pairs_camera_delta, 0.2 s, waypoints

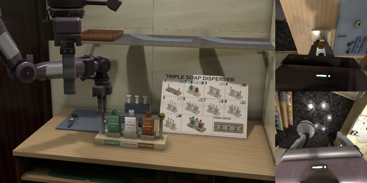R -130 -24 747, -1 96 28, 16 28 -95, 110. L -160 82 1766, 0 96 28, 30 -26 92, 27. Base. Camera 721, 1 -96 -28

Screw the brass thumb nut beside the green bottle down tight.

R: position x=+0 y=+0 z=+0 | L: position x=+1 y=+1 z=+0 rotation rx=-0.2 ry=+25.4 rz=+7.4 grip=-3 | base forward=+0 left=+0 turn_left=+0.0
